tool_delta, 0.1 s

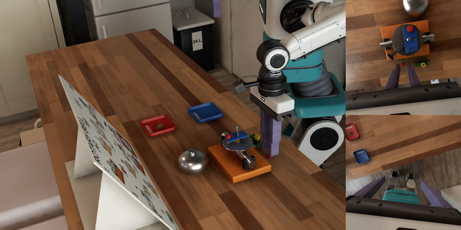R 112 450 1504, 0 100 0, 7 0 100, 128. L 194 668 950, 0 100 0, -36 0 93, 25. Base. Camera 1616, -5 50 87, 100 9 0

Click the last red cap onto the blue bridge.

L500500506 B500500500
